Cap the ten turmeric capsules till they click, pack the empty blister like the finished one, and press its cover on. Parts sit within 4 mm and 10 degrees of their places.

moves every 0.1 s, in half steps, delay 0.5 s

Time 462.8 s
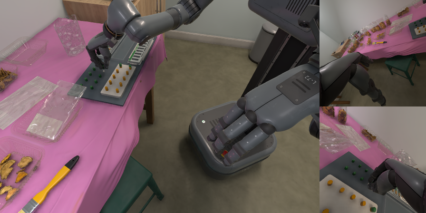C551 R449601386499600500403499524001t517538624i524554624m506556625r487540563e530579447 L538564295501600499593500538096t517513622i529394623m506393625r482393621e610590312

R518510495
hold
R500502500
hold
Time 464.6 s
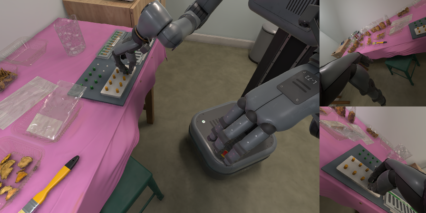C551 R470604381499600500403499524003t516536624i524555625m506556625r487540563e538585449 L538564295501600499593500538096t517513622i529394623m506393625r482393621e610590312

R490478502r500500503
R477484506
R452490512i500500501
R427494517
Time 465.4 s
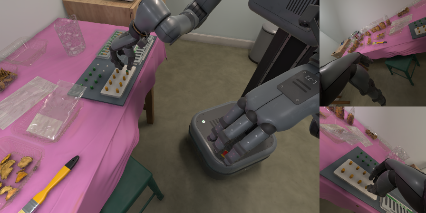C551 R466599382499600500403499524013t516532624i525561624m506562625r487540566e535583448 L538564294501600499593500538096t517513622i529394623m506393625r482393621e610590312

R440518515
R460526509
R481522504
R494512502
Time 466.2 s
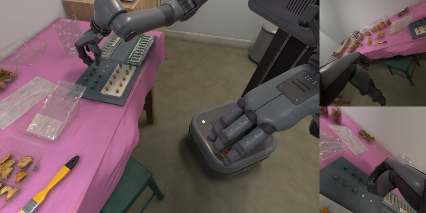C551 R436603389500600500403499524013t516532624i525561625m506562625r487540566e524574445 L538564295501600499593500538096t517513622i529394623m506393625r482393621e610590312

hold
R500510500
R500520500
R500520500
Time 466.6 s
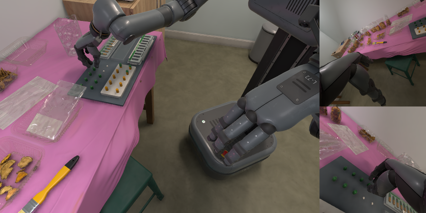C551 R436604389499600500403499524013t516532624i525561625m506562625r487540566e524574445 L538564295501600499593500538096t517513622i529394623m506393625r482393621e610590312

R500514500
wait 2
Rt500503500i500496500m500496500
Rt500505500i499494500m500494500
Rt501506500i499493500m500494500
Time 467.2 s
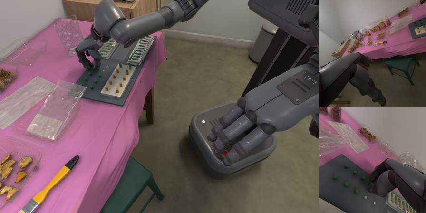C551 R436607389499600500403499524013t516532624i525561625m506562625r487540566e525575445 L538564295501600499593500538096t517513622i529394623m506393625r482393621e610590312

Rt501506500i499493500m500494500
R500500500t500506499m500494499
R500492500t501504498i500497498m500498498
R502480499m500499498r500500498
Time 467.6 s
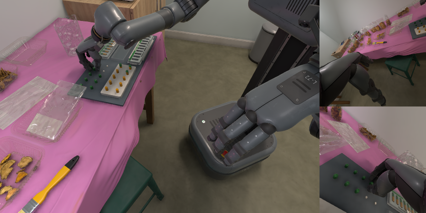C551 R436608389499600500403499524011t516533624i525560625m506560625r487540566e525575445 L538564295501600499593500538096t517513622i529394623m506393625r482393621e610590312

R510468498r500500497
R524464496t500504499
R551468489
R575478482e524520513
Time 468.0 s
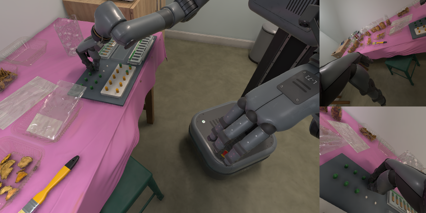C551 R436608389499600500403499524001t517536624i524554626m506555626r487540566e525575445 L538564295501600499593500538096t517513622i529394623m506393625r482393621e610590312

R586492479e529524514
R582500482r500501499
R561508486
R538510491
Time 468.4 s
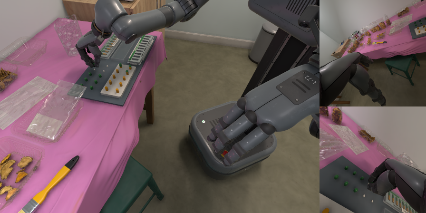C551 R440601388499600500403499524002t517536623i524554624m506555624r487540564e526576446 L538564295501600499593500538096t517513622i529394623m506393625r482393621e610590312

R517508496
R506506498
hold
hold
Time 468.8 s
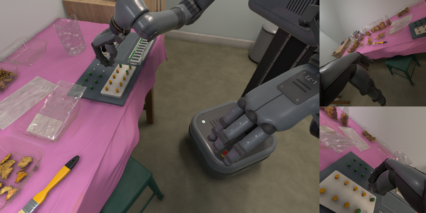C551 R457599384498600500403498524002t517536624i524554624m506555624r487541563e532581448 L538564295501600499593500538096t517513622i529394623m506393625r482393621e610589312

hold
R500506500
R498512501499500498500
R498514501
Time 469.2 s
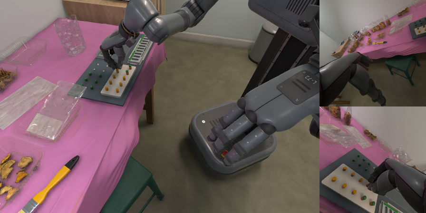C551 R460601383499600500403499524002t517536624i524554624m506555624r487541563e534582448 L538564295501600499593500538096t517513622i529394623m506393625r482393621e610590312

R500510500t500503499i500499500
R502508499t500501500m500499500
Rt500499500i500501500m500501500
R500502500t500498500m500502500
Rt500498500i500502500m500502500
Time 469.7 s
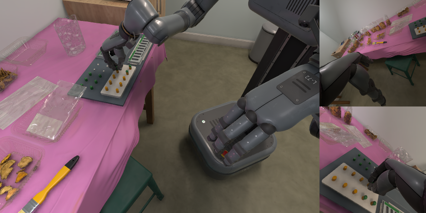C551 R460603383500600500403500524002t517536624i524554624m506555624r487541563e534582448 L538564295501600499593500538096t517513622i529394623m506393625r482393621e610590312

R500498500t500497500i500503500m500503500
R500494500t500496500i500504500m500504500
R500486500t500498500i500505500r500499502
R498478501r500499503
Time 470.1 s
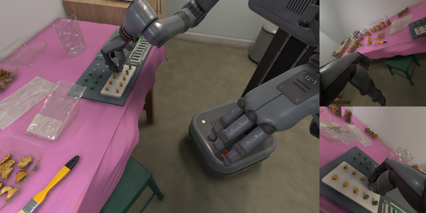C551 R460604383500600500403500524004t516535624i524555625m506556625r487541563e535582449 L538564295501600499593500538096t517513622i529394623m506393625r482393621e610590312

R490478497m500501500r500499503
R477484494r500500502
R449492487
R425500479r500500501
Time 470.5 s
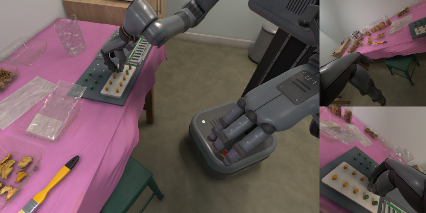C551 R460603383500600500403500524011t516532624i525559625m506560625r487541563e534582448 L538564295501600499593500538096t517513622i529394623m506393625r482393621e610590312

R433514481
R456526489
R479524495500500503500
R494512499
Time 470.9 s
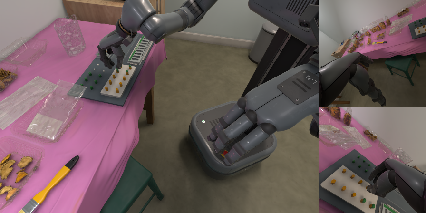C551 R456599382500600500403500524013t516532624i525561625m506561625r487540566e530579445 L538564295500600499593500538096t517513622i529394623m506393625r482393621e610590312

R500506500
hold
hold
hold
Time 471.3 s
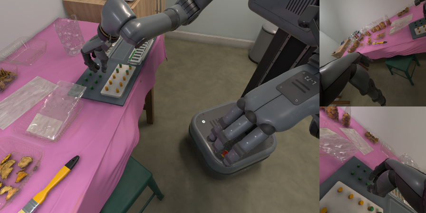C551 R444603379500600500403500524013t516532624i525561625m506561625r487540567e526576440 L538565294501600499593500538096t517513622i529394623m506393625r482393621e610590312

R500508500
R503518500
R503520500e500502507
R500514500
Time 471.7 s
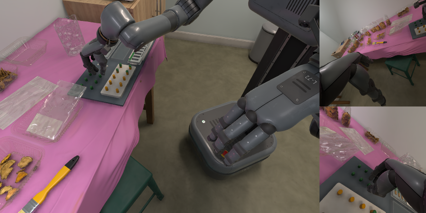C551 R444604379499600500403499524013t516532624i525561625m506561625r487540567e526576440 L538564294501600499593500538096t517513622i529394623m506393625r482393621e610590312

R498506501
hold
Rt501503500i500497500m500497500
Rt501506500i500495500m500495500
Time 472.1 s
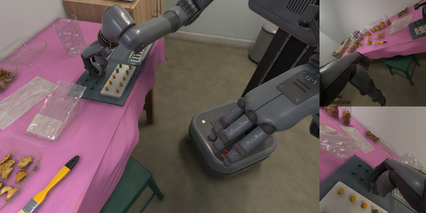C551 R444607379499600500403499524013t516532624i525561625m506561625r487540567e527576441 L538565294501600499593500538096t517513622i529394623m506393625r482393621e610590312

Ri499495500m500495500
Rt500506500i499494500m500495500
Rt500506500i499494500m500495500
Rt500502499i500499499m500499499
Rt500504498i500498499m500499499r500500499
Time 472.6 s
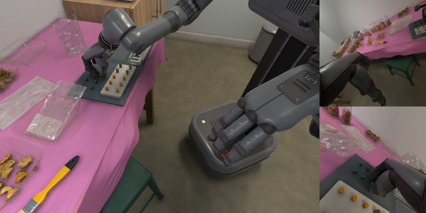C551 R444608379499600500403499524011t516532624i525560625m506560625r487540567e527576441 L538564295501600499593500538096t517513622i529394623m506393625r482393621e610590312

R500502500r500500497
R500500500
R500490500t501504499r500500497
R502480499
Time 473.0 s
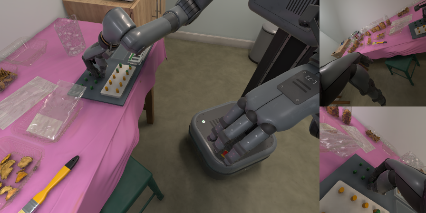C551 R444608379499600500403499524002t517537625i524555626m506555625r487540567e527576441 L538564294501600499593500538096t517513622i529394623m506393625r482393621e610590312

R510468498
R524464496
R550468487
R575480482
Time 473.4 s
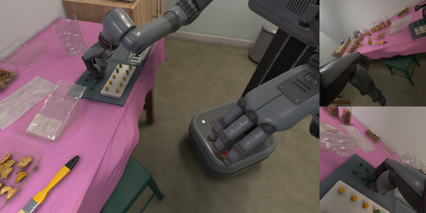C551 R444608379499600500403499524002t517537624i524556625m506556625r487540564e527576441 L538564294501600499593500538096t517513622i529394623m506393625r482393621e610590312

R584492480
R581500480
R560506485502500499500
R538510491
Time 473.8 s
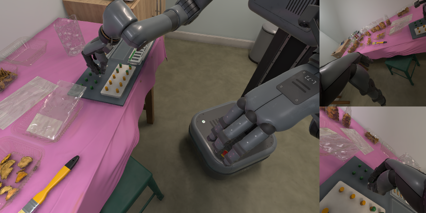C551 R447601378499600500403499524002t517537624i524556625m506556625r487540563e527577442 L538564295501600499593500538096t517513622i529394623m506393625r482393621e610590312

R517508496
R506506498
hold
hold
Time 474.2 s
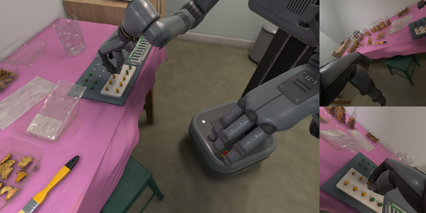C551 R465599374499600500403499524002t517537624i524556625m506556625r487540563e534582442 L538564295501600499593500538096t517513622i529394623m506393625r482393621e610590312

hold
hold
hold
R500504500
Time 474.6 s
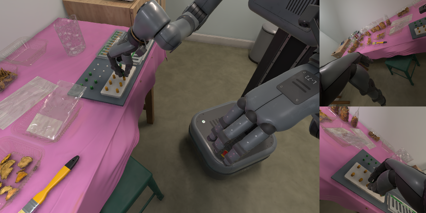C551 R468601373499600500403499524002t517537624i524556625m506556625r487540563e535583442 L538564295501600499593500538096t517513622i529394623m506393625r482393621e610590312

R500510500
R500512500499500498500
R500512500t500502499e497498507
R500510500t500501500i500499500m500499500e497498507
R498506501t500499500i500501500m500501500
R500502500t500499500i500502500m500502500
R500498500t500498500i500502500m500503500
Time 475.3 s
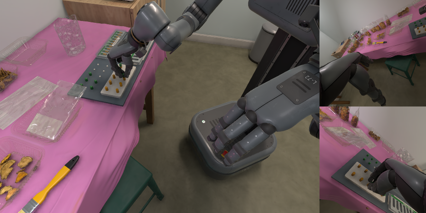C551 R468602373499600500403499524002t517537624i524556625m506556625r487540563e536583442 L538564295501600499593500538096t517513622i529394623m506393625r482393621e610590312

Rt500498500i500503500m500503500
R500494500t500496500i501506500m500504500r500500501
R500486500t500497500i500505500r500500502
R500478500i500503500r500500503
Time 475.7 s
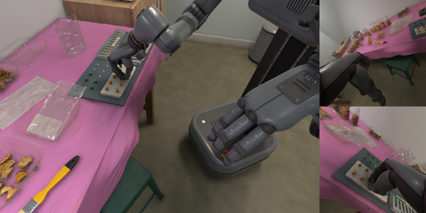C551 R468604373500600500403500524004t517536624i524556625m506556625r487540563e535583443 L538564295501600499593500538096t517513622i529394623m506393625r482393621e610590312

R491478501r500500503
R477484506
R450490513
R425494518i500499500
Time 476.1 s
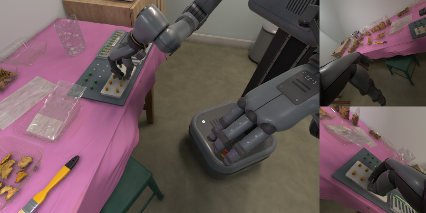C551 R468603373500600500403500524011t517533624i525561625m506560625r487540563e535583442 L538564295501600499593500538096t517513622i529394623m506393625r482393621e610590312

R414496521
R413500522
R414502521500500503500
R419506520
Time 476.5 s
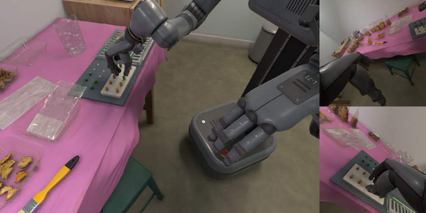C551 R464599374500600500403500524014t517532624i525562625m506562625r487540566e532581441 L538564294501600499593500538096t517513622i529394623m506393625r482393621e610590312

R438518516
R461526510
R482522505
R494514502
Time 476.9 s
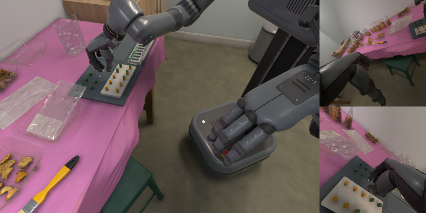C551 R446599378500600500403500524013t517532624i525562625m506562625r487540566e525575440 L538564295501600499593500538096t517513622i529394623m506393625r482393621e610590312

hold
hold
hold
R501510502
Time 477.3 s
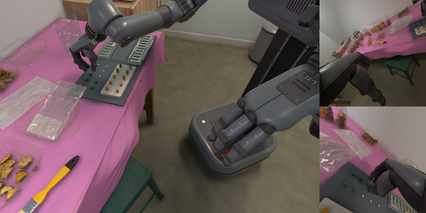C551 R434603381500600500403500524013t517532624i525561625m506562625r487540566e522572439 L538565295501600499593500538096t517513622i529394623m506393625r482393621e610590312

R501520502
R501520502
R500514500e499498506
hold
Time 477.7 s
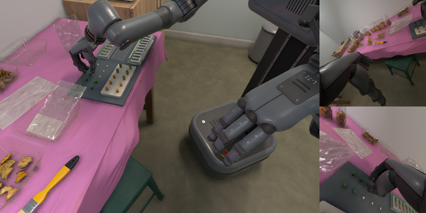C551 R434604381499600500403499524013t517532624i525561625m506562625r487540566e522572439 L538564295501600499593500538096t517513622i529394623m506393625r482393621e610590312

hold
hold
Rt500506500i499493500m500494500
hold
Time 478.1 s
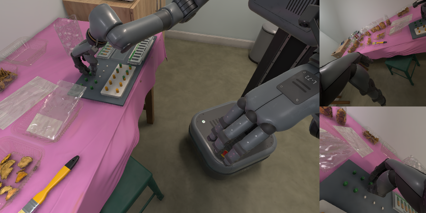C551 R434607382499600500403499524013t517532624i525561625m506562625r487540566e523572439 L538564295501600499593500538096t517513622i529394623m506393625r482393621e610590312

Ri499492499m500494499
Rt500506500i499494499m500494500
Rt501504499i500497499m500498499
Rr500500498
R498496501r500500497
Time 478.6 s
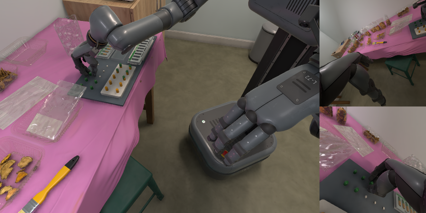C551 R434608382499600500403499524009t517533624i525559626m506559625r487540566e523572439 L538564295501600499593500538096t517513622i529394623m506393625r482393621e610589312

R500486500
R506474498r500501498
R515466497
R536466492
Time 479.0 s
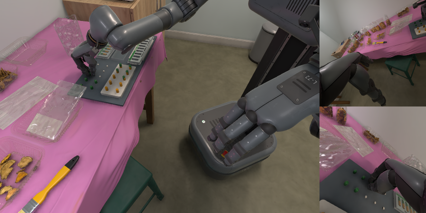C551 R434608382499600500403499524002t517536624i524554625m506555625r487540566e523572439 L538564295501600499593500538096t517513622i529394623m506393625r482393621e610589312

R565474484
R583484479
R587496478t500504498r500500499
R572504481502500499500
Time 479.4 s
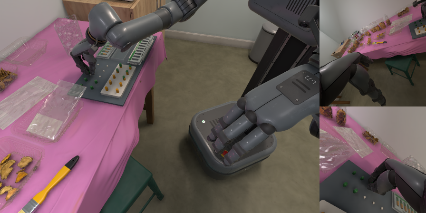C551 R435604381499600500403499524002t517536624i524554625m506555625r487541563e522572440 L538565295501600499593500538096t517513622i529394623m506393625r482393621e610589312

R550508487
R527508493
R509506496
R502504499
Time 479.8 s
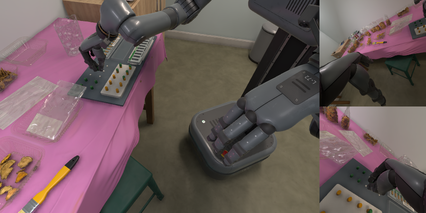C551 R449599378499600499403499524002t517536624i524554625m506555625r487541563e528578441 L538564295501600499593500538096t517513622i529394623m506393625r482393621e610589312

hold
hold
hold
R500506500
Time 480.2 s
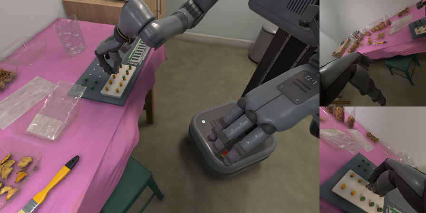C551 R458600376499600500403499524002t517537623i524554625m506556625r487541562e531580441 L538564294501600499593500538096t517513622i529394623m506393625r482393621e610589312

R500512500
R500514500
R500512500t500502500
R500508500t500501500i500499500m500499500
R500506500t500499500i500501500m500501500
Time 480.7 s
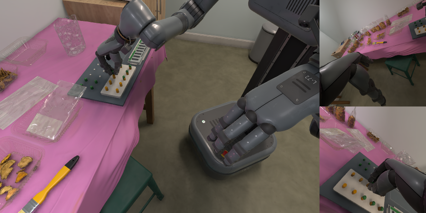C551 R458601376499600500403499524002t517537623i524554625m506556625r487541562e531580441 L538564295501600499593500538096t517513622i529394623m506393625r482393621e610589312

R500502500i500502500m500502500
R500498500t500498500i500502500m500503500
Rt500498500i500503500m500503500
R500494500t500496500i500503500m500503500e492494503
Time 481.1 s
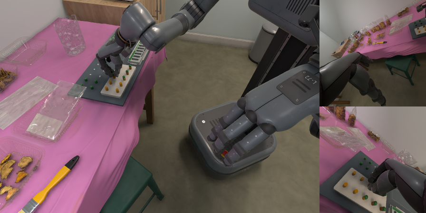C551 R458604376499600500403499524003t516536623i524554625m506556625r487541562e532581442 L538564295501600499593500538096t517513622i529394623m506393625r482393621e610589312

R500486500t500498500i501506500m500503500r500499502
R498478501i500504500r500499503
R490480497r500499504
R478484493
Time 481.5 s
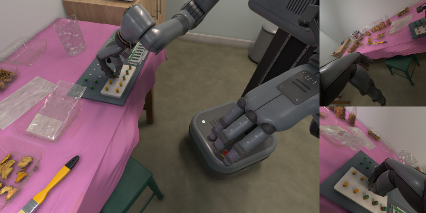C551 R458604376499600500403499524006t516534623i524556625m506558625r487541562e532581442 L538564295501600499593500538096t517513622i529394623m506393625r482393621e610589312

R449492487
R426502481
R433514484r500500501
R455524488
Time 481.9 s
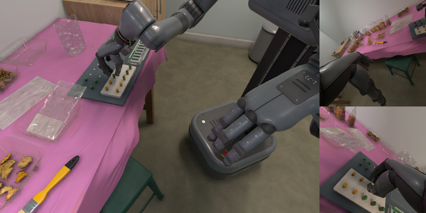C551 R458601376499600500403499524013t516532623i525562625m506561625r487540564e530579441 L538564295501600499593500538096t517513622i529394623m506393625r482393621e610589312

R479522495
R494514499
hold
hold
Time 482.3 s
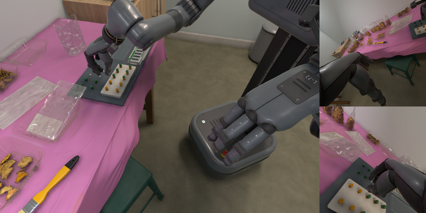C551 R446600373499600500403499524013t516532623i525562625m506561625r487540566e524573435 L538564295501600499593500538096t517513622i529394623m506393625r482393621e610589312

hold
R500500500
hold
hold
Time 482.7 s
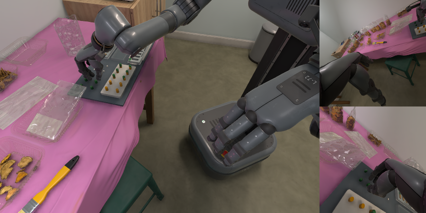C551 R442604371499600500403499524013t516532623i525562625m506561625r487540567e524573434 L538564295501600499593500538096t517513622i529394623m506393625r482393621e610589312

R500510500
R500518500
R500518500
R500514500
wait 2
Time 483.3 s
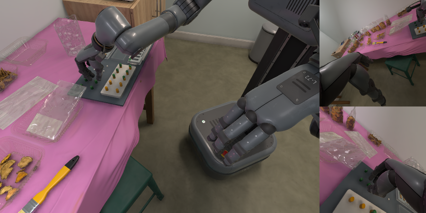C551 R442605371499600500403499524013t516532623i525562625m506561625r487540567e524573434 L538564295501600499593500538096t517513622i529394623m506393625r482393621e610589312

hold
Rt501505500i499493499m500495500
hold
Ri499494500m500495500
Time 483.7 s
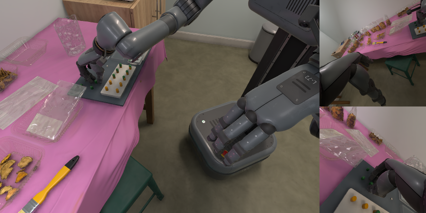C551 R442608371499600500403499524013t516532623i525562625m506561625r487540567e525573434 L538564295501600499593500538096t517513622i529394623m506393625r482393621e610589312

Rt500504500i500495500m500494500
Rt500499500i500497500m500499500
Rt500503499i500499499m500499499r500500499
R500496500r500500497
R500486500
